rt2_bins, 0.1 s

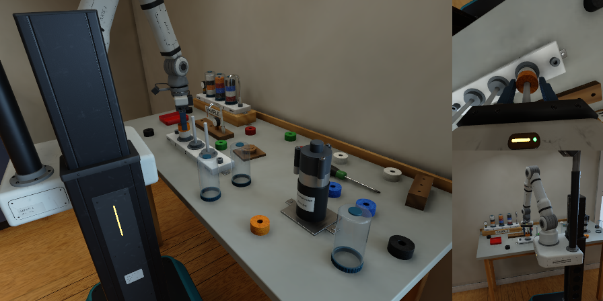R 192 -326 85, 0 1 -100, 96 -28 0, 49. Base. Camera -808 3 465, 80 -41 -44, -48 -88 -6

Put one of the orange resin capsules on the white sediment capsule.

0 128 128 128 128 128 129 119 128 128 128
